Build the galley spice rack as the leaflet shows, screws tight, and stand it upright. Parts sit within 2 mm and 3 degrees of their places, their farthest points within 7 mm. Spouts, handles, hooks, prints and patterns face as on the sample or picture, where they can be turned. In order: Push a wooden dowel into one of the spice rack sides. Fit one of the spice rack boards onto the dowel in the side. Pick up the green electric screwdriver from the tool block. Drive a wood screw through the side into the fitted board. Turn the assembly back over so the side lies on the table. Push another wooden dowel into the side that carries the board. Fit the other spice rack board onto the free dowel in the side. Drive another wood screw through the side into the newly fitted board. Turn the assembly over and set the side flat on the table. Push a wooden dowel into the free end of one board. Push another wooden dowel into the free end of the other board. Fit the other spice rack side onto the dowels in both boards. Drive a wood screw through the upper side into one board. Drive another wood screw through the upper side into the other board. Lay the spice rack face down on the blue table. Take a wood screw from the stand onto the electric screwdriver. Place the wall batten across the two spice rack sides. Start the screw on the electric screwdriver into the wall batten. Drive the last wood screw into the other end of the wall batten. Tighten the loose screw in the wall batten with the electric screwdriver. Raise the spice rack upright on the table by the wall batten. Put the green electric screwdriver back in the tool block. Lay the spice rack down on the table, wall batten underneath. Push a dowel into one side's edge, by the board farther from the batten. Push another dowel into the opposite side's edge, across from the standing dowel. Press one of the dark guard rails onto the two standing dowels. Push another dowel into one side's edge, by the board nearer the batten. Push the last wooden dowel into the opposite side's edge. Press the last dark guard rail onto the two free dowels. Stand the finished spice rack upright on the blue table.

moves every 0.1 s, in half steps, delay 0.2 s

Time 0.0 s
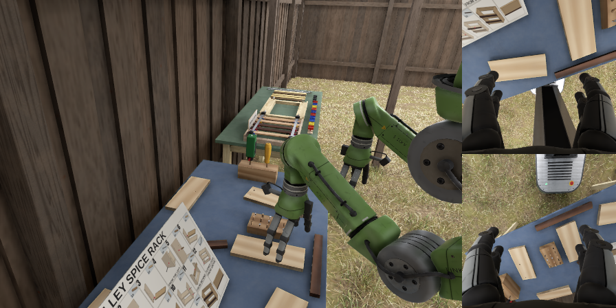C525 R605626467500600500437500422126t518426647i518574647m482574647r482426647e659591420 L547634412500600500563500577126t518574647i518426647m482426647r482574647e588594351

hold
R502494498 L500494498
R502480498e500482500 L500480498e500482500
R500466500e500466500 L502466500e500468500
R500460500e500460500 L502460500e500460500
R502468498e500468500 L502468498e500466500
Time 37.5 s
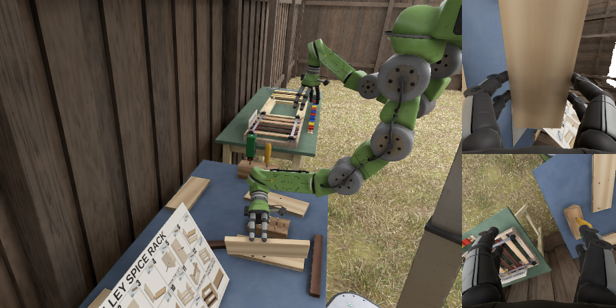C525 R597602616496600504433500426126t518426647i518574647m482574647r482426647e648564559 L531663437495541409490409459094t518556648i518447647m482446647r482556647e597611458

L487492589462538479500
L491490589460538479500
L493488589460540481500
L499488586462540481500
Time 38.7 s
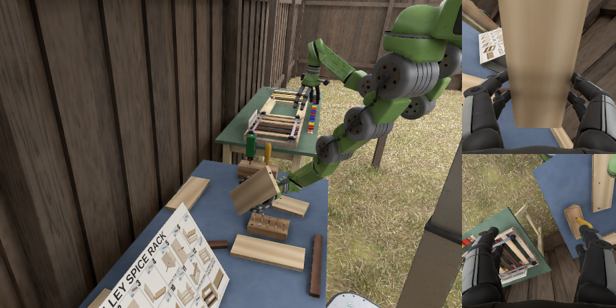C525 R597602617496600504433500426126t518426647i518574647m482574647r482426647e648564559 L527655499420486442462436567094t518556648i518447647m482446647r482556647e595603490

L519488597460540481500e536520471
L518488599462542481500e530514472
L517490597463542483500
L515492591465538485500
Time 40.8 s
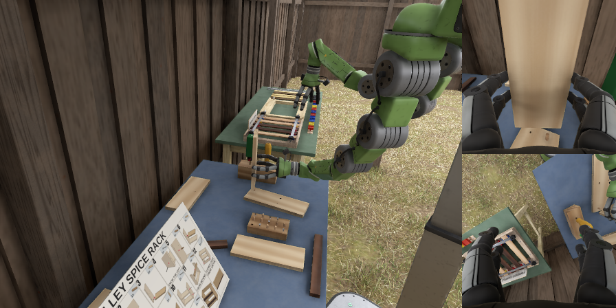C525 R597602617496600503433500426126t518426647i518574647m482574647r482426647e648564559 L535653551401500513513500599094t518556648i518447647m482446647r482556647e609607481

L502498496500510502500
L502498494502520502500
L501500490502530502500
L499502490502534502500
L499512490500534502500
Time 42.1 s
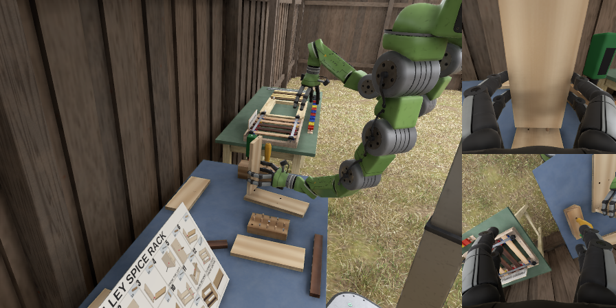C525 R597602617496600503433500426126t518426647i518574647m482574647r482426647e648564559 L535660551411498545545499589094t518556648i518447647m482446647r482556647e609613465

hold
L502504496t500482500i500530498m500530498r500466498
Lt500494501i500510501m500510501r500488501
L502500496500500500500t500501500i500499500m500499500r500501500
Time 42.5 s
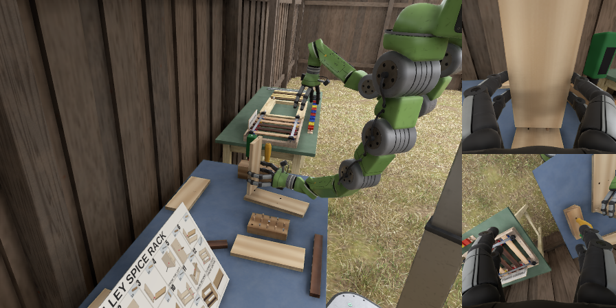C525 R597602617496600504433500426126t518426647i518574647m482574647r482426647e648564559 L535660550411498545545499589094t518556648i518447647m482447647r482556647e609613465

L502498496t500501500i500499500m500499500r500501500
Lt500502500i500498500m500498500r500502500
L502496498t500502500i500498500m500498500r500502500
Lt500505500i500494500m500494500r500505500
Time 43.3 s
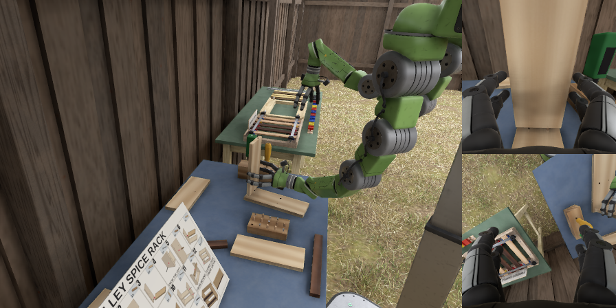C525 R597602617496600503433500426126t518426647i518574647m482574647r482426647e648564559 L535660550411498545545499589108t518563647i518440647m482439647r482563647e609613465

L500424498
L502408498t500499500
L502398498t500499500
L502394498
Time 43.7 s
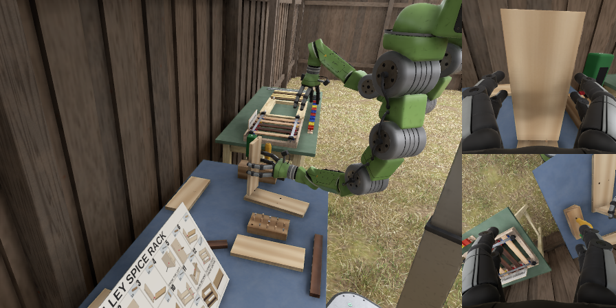C525 R597602617496600503433500426126t518426647i518574647m482574647r482426647e648564559 L535646550411498545545499589114t518566646i518436647m482436647r482565647e611612457

L500394498
L498396496
L493404488
L483438467
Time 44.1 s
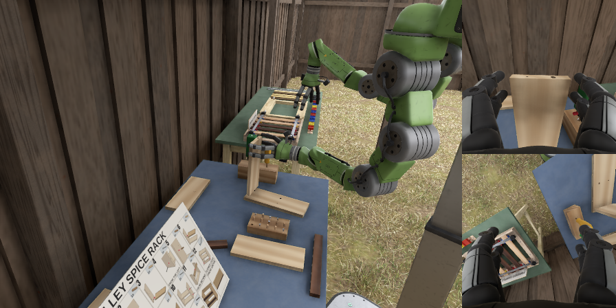C525 R597602617496600503433500426126t518426647i518574647m482574647r482426647e648564559 L535624550411498545545499589113t518565646i518436647m482436647r482565647e614609450

L472476448
L472498446
L479504458
L490504477
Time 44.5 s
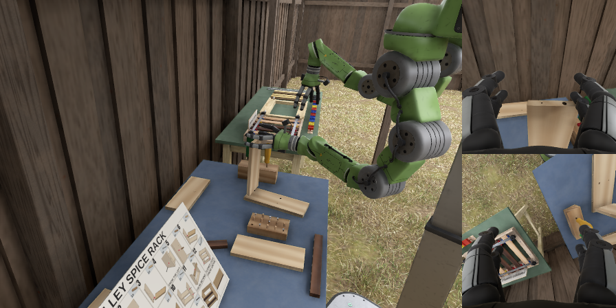C525 R597602617496600503433500426126t518426647i518574647m482574647r482426647e648564559 L530614543411498546546499589113t518565646i518436647m482436647r482565647e616606444

hold
hold
hold
hold
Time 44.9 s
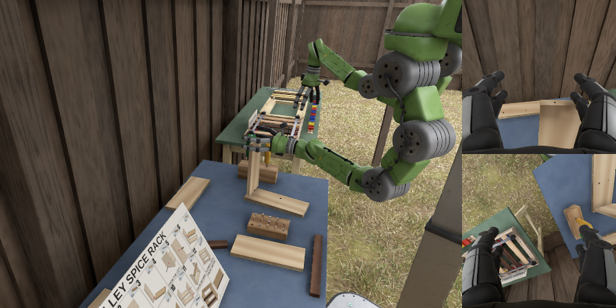C525 R597602616496600504433500426126t518426647i518574647m482574647r482426647e648564559 L528615539411498545545499589113t518565646i518436647m482436647r482565647e618606441

hold
L500504498
L500516498
L500526498
L502530498
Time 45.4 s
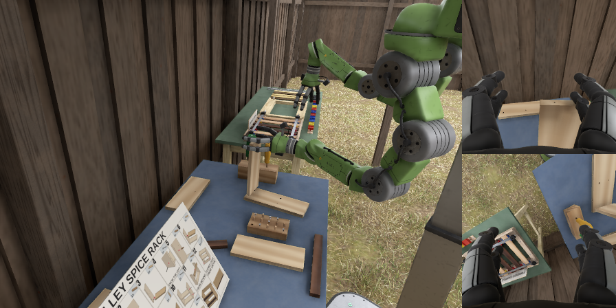C525 R597602617496600504433500426126t518426647i518574647m482574647r482426647e648564559 L528615539411498545545499589113t518565646i518436647m482436647r482565647e618606441

L502532498
L502536498
L502540496
L500544496
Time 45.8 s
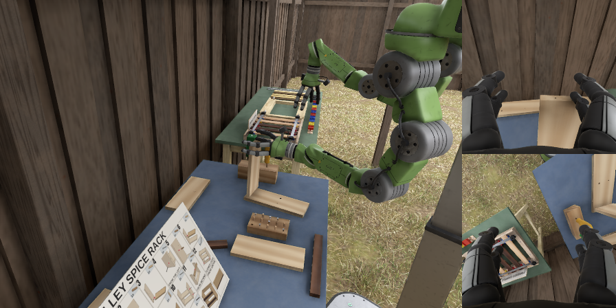C525 R597602616496600504433500426126t518426647i518574647m482574647r482426647e648564559 L528619539411497545545498589113t518565646i518436647m482436647r482565647e617608442

L500544496
L502548496
L502552494
L500554494
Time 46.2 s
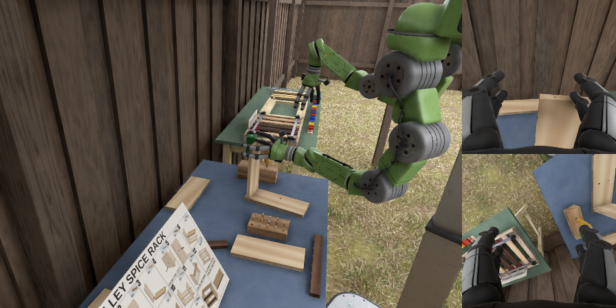C525 R597601616495600504433500426126t518426647i518574647m482574647r482426647e648564560 L528622539411495545545494589113t518565646i518436647m482436647r482565647e617609444

hold
L500552496
hold
hold
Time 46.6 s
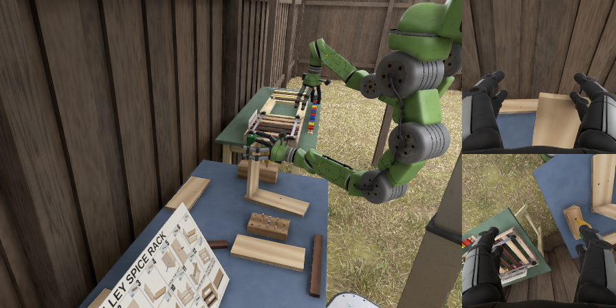C525 R598601616495600504433500426126t518426647i518574647m482574647r482426647e648564559 L528623539411494545545490589113t518565646i518436647m482436647r482565647e616609444

hold
hold
L502510494
L502470494
L498438496480498506500
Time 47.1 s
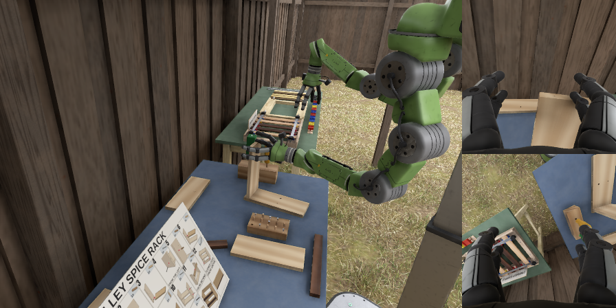C525 R598601616495600504433500426126t518426647i518574647m482574647r482426647e648564559 L528623539411495545545489588113t518565646i518436647m482436647r482565647e616609444

L496414494488496505500
L499410486494494502500
L499410484498494502500
L495422486
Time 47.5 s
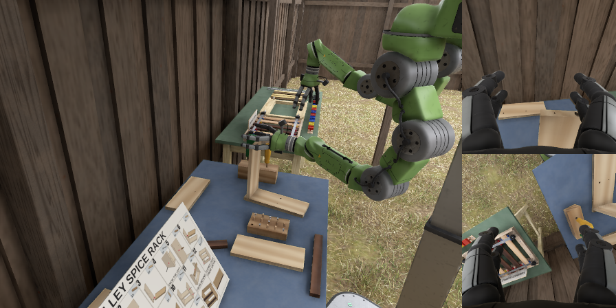C525 R596602617496600503433500426126t518426647i518574647m482574647r482426647e648564560 L527610539410499544544498590113t518565646i518436647m482436647r482565647e618606442

L491438489
L489456491
L490470495
L494484496
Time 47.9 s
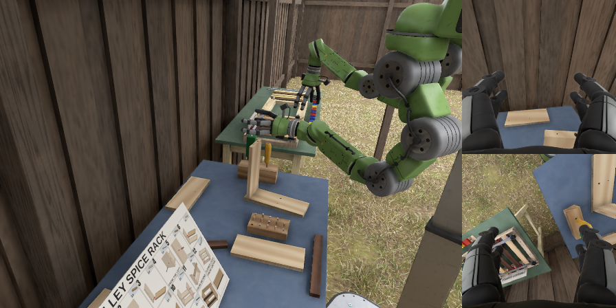C525 R597601616496600504433500426126t518426647i518574647m482574647r482426647e648564559 L526595536409498542542499591113t518565646i518436647m482436647r482565647e618602441

hold
L502498496
hold
B500501501
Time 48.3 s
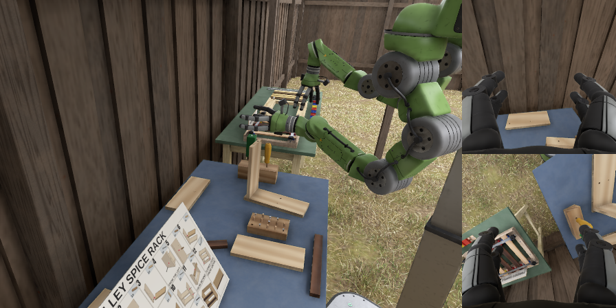C525 R597602617496600503433500426126t518426647i518574647m482574647r482426647e648564559 L525592536409498542542499591113t518565646i518436647m482436647r482565647e618600441

B504508511
B511520527
B519533545
B524543557
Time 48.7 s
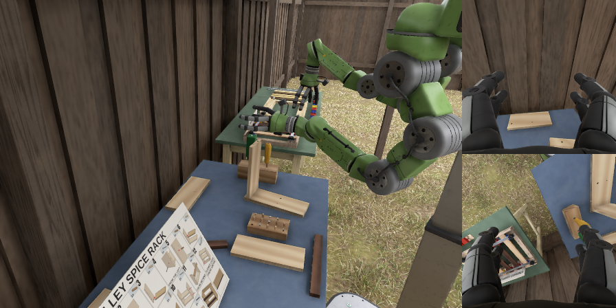C525 R593602615495600503435499424126t518426647i518574647m482574647r482426647e646564559 L523591532408498540540499592113t518565646i518436647m482436647r482565647e617600440

B526547563
L489504493500500500500 B525546561
B521539552
B514526535
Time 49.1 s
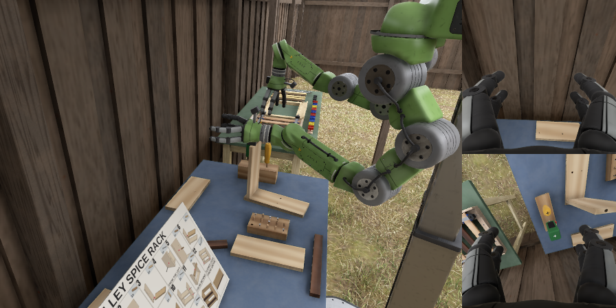C525 R555602597495600503446500416126t518426647i518574647m482574647r482426647e614564549 L497592506404498526526499596113t518565646i518436647m482436647r482565647e605600428

B506511516
hold
hold
hold
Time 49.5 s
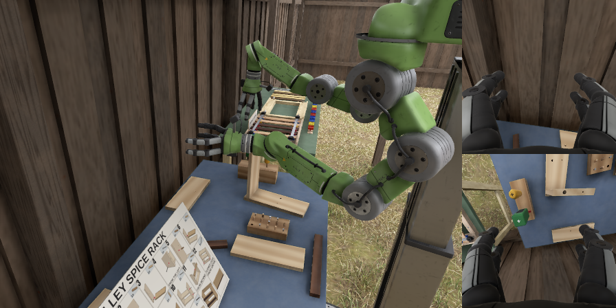C525 R527601578495600503456501410126t518426647i518574647m482574647r482426647e594564539 L480592481401498515515499599113t518565646i518436647m482436647r482565647e597600416

hold
hold
hold
hold
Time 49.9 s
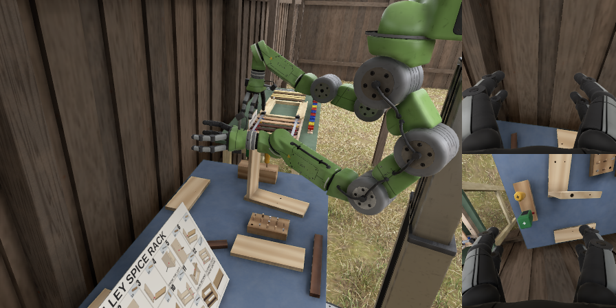C525 R530602582495600502455499410126t518426647i518574647m482574647r482426647e594564539 L482592484401498516516500599113t518565646i518436647m482436647r482565647e597601418

hold
hold
hold
R500506504500502502500t500505500i500495500m500495500r500505500
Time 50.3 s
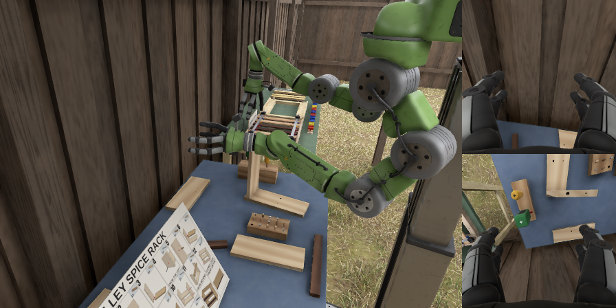C525 R529602580495600502456500410126t518426647i518574647m482574647r482426647e593564539 L481592482401498515516499599113t518565646i518436647m482436647r482565647e597600417

R494514506502504502500t500511500i500490500m500490500r500510500
R495520508504506502500t500512500i500489500m500489500r500511500
R495520510504508504500t500510500i500489500m500489500r500511500
R499524514504510504500t500507500i500489500m500489500r500511500
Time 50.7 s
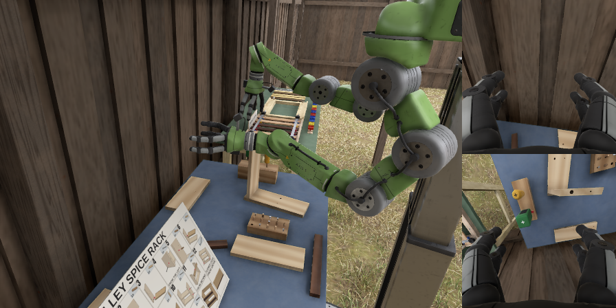C525 R529604582494600503454500411117t518434647i518566647m482566647r482434647e593566540 L481592483401498515515499599113t518565646i518436647m482436647r482565647e597601418

R501528518504512504500t500505500i500489500m500489500r500511500
R504532520502516502500t500505500i500489500m500489500r500511500
R504534522500522500500t500506500i500489500m500489500r500511500
R508532523498526498500t500507500i500489500m500489500r500511500
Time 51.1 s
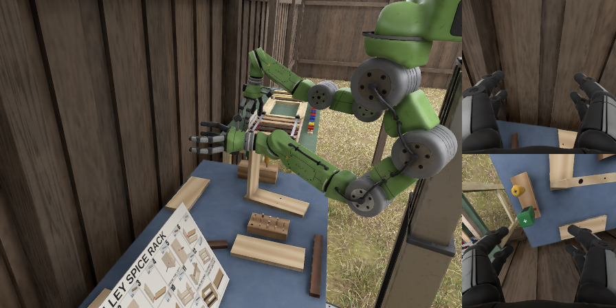C525 R528609585492599506447501415094t518443647i518553647m482553647r482447647e593570540 L481592483401498515516499599113t518565646i518436647m482436647r482565647e597600417

R510532523496528498500t500508500i500489500m500489500r500511500
R512532521496526498500t500508500i500489500m500489500r500511500
R512530519496526496500t500509500i500495500m500495500r500505500
R511526517496524496500t500509500i500495500m500495500r500505500
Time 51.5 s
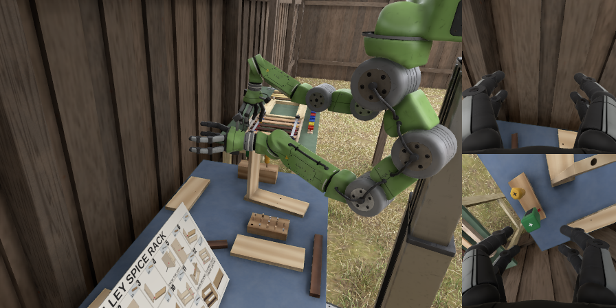C525 R529617590495600505432500427073t518452647i518541647m482541647r482459647e593574543 L481592483401498515516499599113t518565646i518436647m482436647r482565647e597600417

R511522515496522498500t500509500
R509522513496520498500t500503499i500493499m500493499r500507499
R507518512496520498500t500513497i500477494m500477494r500523494
R507516508498518498500t500501500i500498500m500498500r500502500
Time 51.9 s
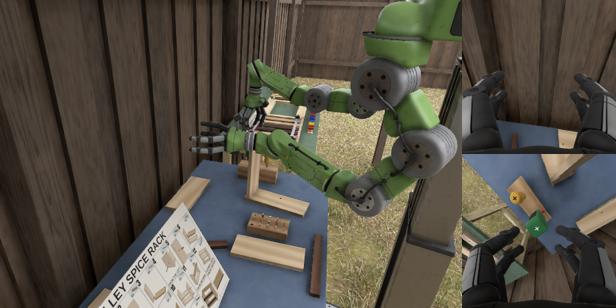C525 R531623594498600502420500439057t518463647i518535647m482535647r482465647e592575546 L481592483401498516516499599113t518565646i518436647m482436647r482565647e597600417

R504514504498514498500t500501501i500505501m500505501r500495501
R504516502498510498500t500497501
R504514500
R502512498500502500500
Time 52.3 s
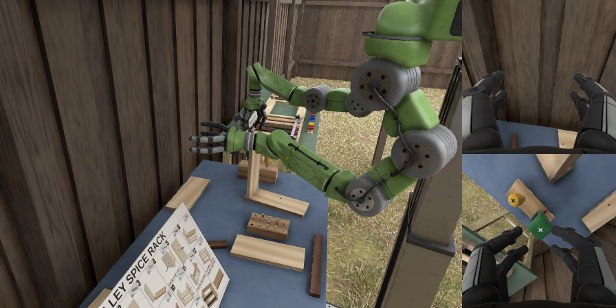C525 R532627596500600500414500450048t518466647i518530646m482530646r482470646e592576548 L481592483401498515516499599113t518565646i518436647m482436647r482565647e597600417

R502510498
hold
hold
hold
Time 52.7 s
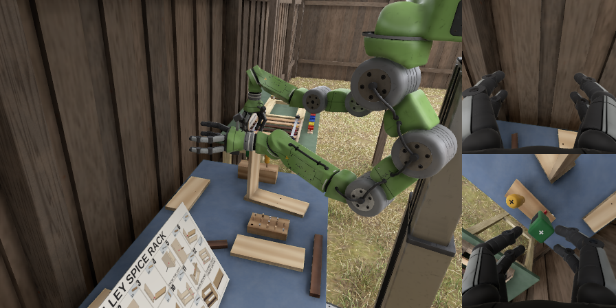C525 R532629596500600500413500451051t518466646i518533647m482533647r482467647e592577548 L481592483401498515515499599113t518565646i518436647m482436647r482565647e597600417

hold
R500498498
R498498496
hold
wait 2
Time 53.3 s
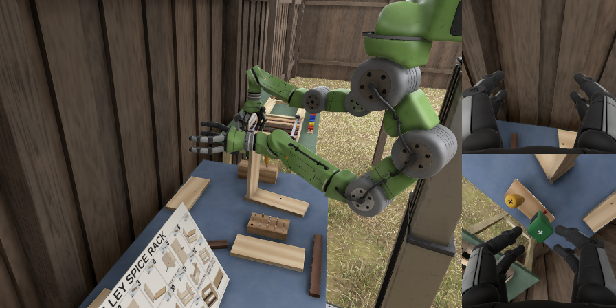C525 R532629596500600500413500451052t518466646i518533647m482533647r482467647e591577548 L481592483401498515515499599113t518565646i518436647m482436647r482565647e597601417

R504504498500510502500t500505500i500496500m500496500r500504500
R504512498502522502500t500508498i500487497m500487497r500513497
R502518496502530500500t500501500i500498500m500498500r500502500
R502520494502534500500t500504500i500493499m500493499r500507499
R502524494502534502500t500499501i500503501m500503501r500497501
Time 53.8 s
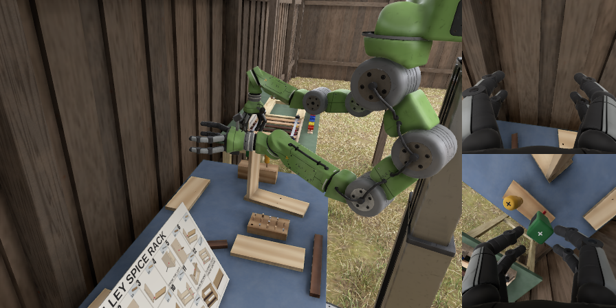C525 R532631596499600500409500458044t518470646i518530646m482530646r482470646e592579548 L481592483401498515515499599113t518565646i518436647m482436647r482565647e597601417

R502530496502530502500
R502542498500518500500
R502556498
R502562500
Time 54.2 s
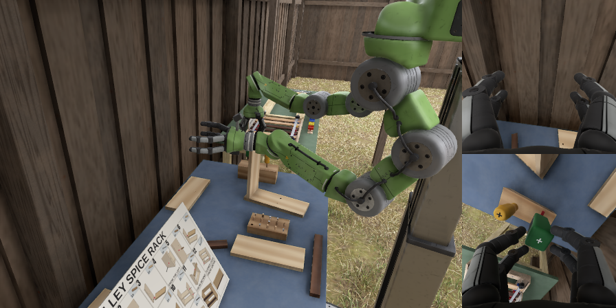C525 R532635595499600502403500478039t518472646i518526646m482526646r482474646e592582547 L481592483401498515515499599113t518565646i518436647m482436647r482565647e597600417

R502562500
R502556498
R502548498
R502536498
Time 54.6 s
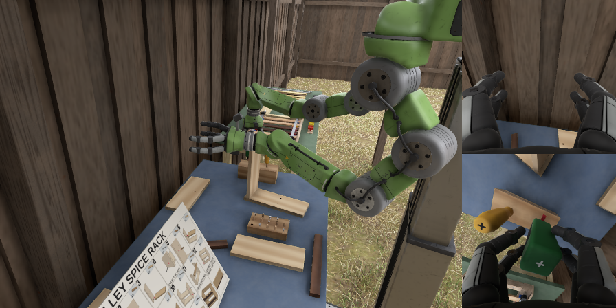C525 R532647595500600501401500483042t518471646i518528646m482528646r482472646e592586547 L481592483401498515516499599113t518565646i518436647m482436647r482565647e597600417

R502524498
R502512498
hold
hold
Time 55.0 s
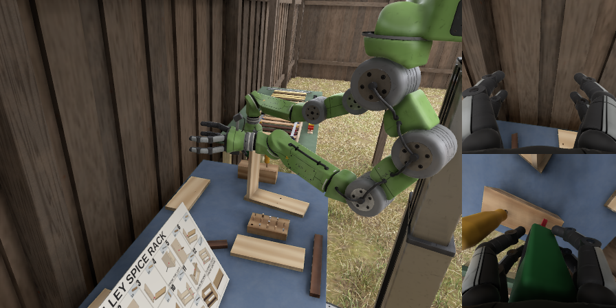C525 R532657595500600501401500483042t518471646i518529646m482528646r482471646e592588547 L481592483401498515516499599113t518565646i518436647m482436647r482565647e597600417

hold
Rt500504500i500496500m500496500r500504500
hold
Rt500504500i500496500m500496500r500504500
Rt500504500i500495500m500496500r500505500
Rt500504500m500496500
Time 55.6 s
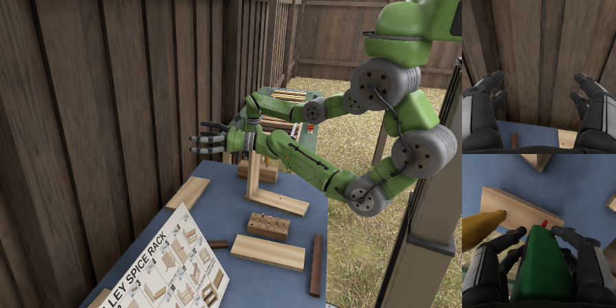C525 R532658595500600501402500483039t518473646i518527646m482527646r482473646e592588547 L481592483401498515515499599113t518565646i518436647m482436647r482565647e597601417

Rt500504500i500495500m500496500r500505500
Rt500504500i500494500m500501500r500506500
Rt500499500m500501500
Rt500495500i500500499m500503500r500500499
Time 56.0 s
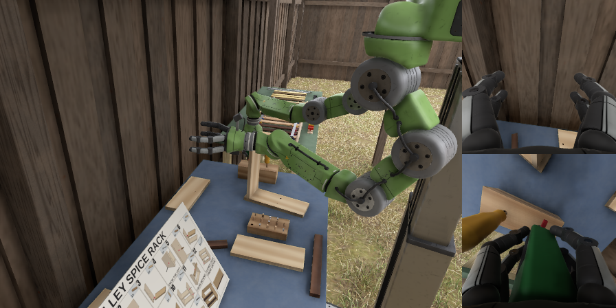C525 R532658595500600501402500483031t518479647i518525648m482524647r482475647e592588547 L481592483401498515515499599113t518565646i518436647m482436647r482565647e597601417

R502500500500494500500t500490500i500504499m500506500r500495499
R502500500500484500500t500493500i500505498m500505500r500494498
R502498498502474500500t500497500
R502498498502466500500i500502500m500501500r500498500
R502498498500464500500i500500501r500500501
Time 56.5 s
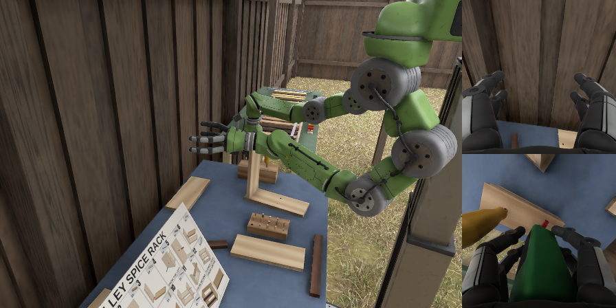C525 R532658596500600501403500475043t518470647i518529646m482529647r482471646e592588547 L481592483401498515515499599113t518565646i518436647m482436647r482565647e597601417

R502498498500468500500
R502498498500480500500i500499500r500501500
hold
hold
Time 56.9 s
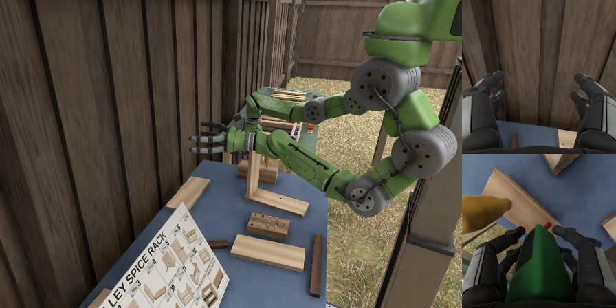C525 R532658595499600502412500453043t518471647i518530647m482529647r482470647e592588547 L481592483401498515515499599113t518565646i518436647m482436647r482565647e597600417

Rt500503500i500497500m500497500r500503500
R500496498t500505500i500495500m500495500r500505500
Rt500505500m500495500
Rt500505500i500495500m500495500r500505500
Rt500505500i500495500m500495500r500505500
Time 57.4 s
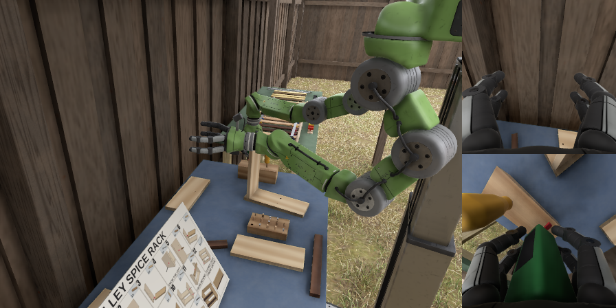C525 R532658595499600501412500452038t518473647i518527647m482527647r482473646e592588547 L481592483401498515515499599113t518565646i518436647m482436647r482565647e597601417

Rt500505500i500495500m500495500
Rt500505500i500495500m500495500r500505500
Rt500501500i500495500m500499500r500501500
Rt500507498i500491497m500490497r500509497
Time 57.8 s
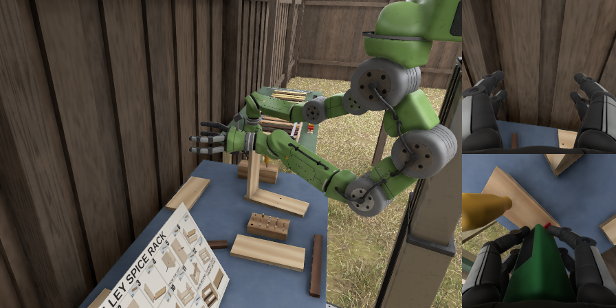C525 R532658595499600501412500452026t518480647i518521647m482522647r482478647e592587547 L481592483401498515515499599113t518565646i518436647m482436647r482565647e597601417

Rt500519492i500474488m500472487r500527488
R502496500t500530484i500460476m500458475r500541476 L500496498500498500500
R502476500t500532482i500458473m500456472r500543473 L495486492500492500500
R500452500r500542474 L487470487500484498500
R500426500m500458474 L478454478502472498500
R502414496500498500500t499529484 L472440470502464498500
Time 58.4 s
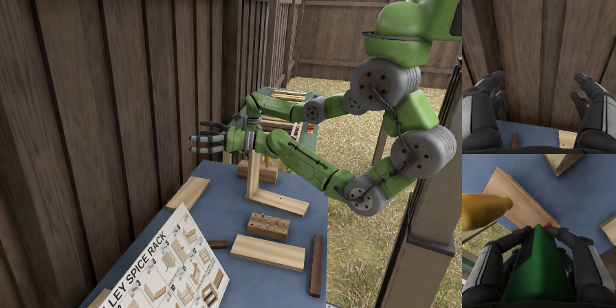C525 R532658595500600501412500452019t519483646i518518645m482518646r482482645e592587547 L481592483401498514514499599113t518565646i518436647m482436647r482565647e596600418

R497404482502486500500 L461426461502456496500
R491412461502472500500 L454416451502452494500
R480430423500460498500 L449412438502454494500
R469452390500454498500 L450416426502460494500
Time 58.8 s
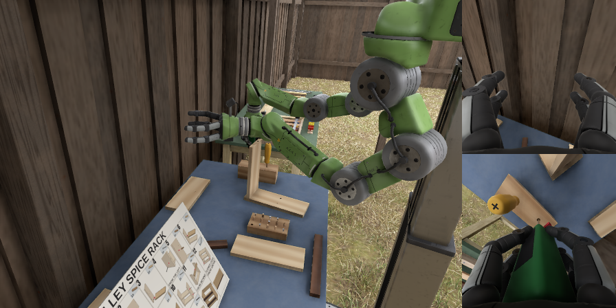C525 R531641594499600502414500449018t520484645i518518645m482518646r482482645e593584546 L474579476401500489489499599113t518565646i518436647m482436647r482565647e587598428

R462462375502452498500 L451422411502468496500
R460464371502454500500 L456428403502474498500
R458464371500454500500 L460434399502478498500
R458466373500454500500 L466436398500482500500
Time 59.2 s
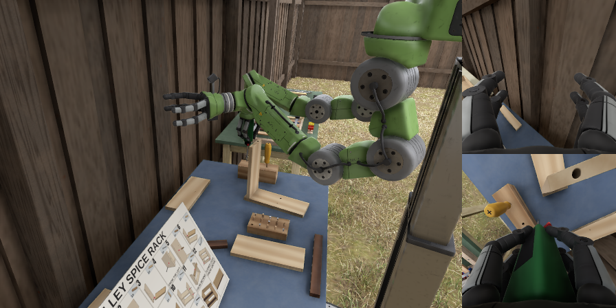C525 R526631579499600502431501428018t520484645i518518645m482518646r482482645e592583536 L465564464407504463463499593113t518565646i518436647m482436647r482565647e574590438

R460470375502450502500 L470440396498486500500
R468474374502446504500 L474440394498490502500
R496488376502442504500 L478446391498492502500
R527504378502440502500 L483446389498492504500
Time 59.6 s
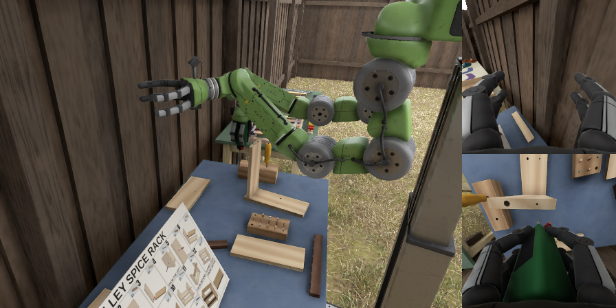C525 R517624552498600503459502409018t520484645i518518645m482518646r482482645e589581525 L456550442414505449449499586113t518565646i518436647m482436647r482565647e566585438

R560520387500442502500 L489450388498494504500
R581528402498444500500 L494452392498496506500
R594536415498448498500 L496458402496498506500
R594536423498450496500 L498464416
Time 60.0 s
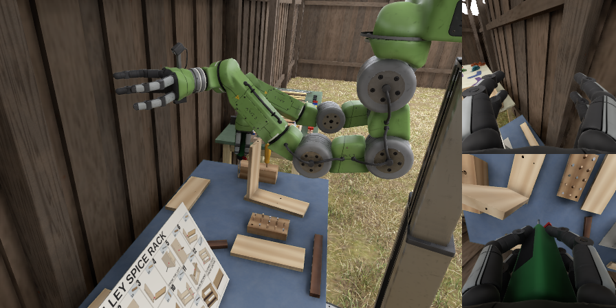C525 R519624523494600504505504400018t520484645i518518645m482518646r482482645e597585514 L450538416417503444444499583113t518565646i518436647m482436647r482565647e562582432

R589534433498450494500 L499472430496500504500
R580530444497452492500 L498478442
R563526459497458492500 L499482456498498504500
R544524475498466494500 L502486468
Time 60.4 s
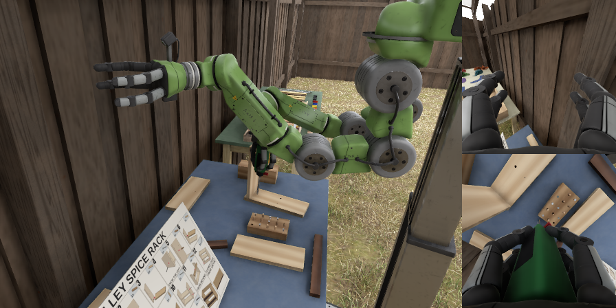C525 R538631506495600501542503409018t520484645i518518645m482518646r482482645e616591509 L449531397418499443443499582113t518565646i518436647m482436647r482565647e560580426

R523524488500478496500t498529484i501458474m501458474r501541475 L503492484
R510524497500488498500i501458474m501458474r501541475 L504496496
R504516500i501458474m501458474r501541475
Ri501459474m501458474r501541475
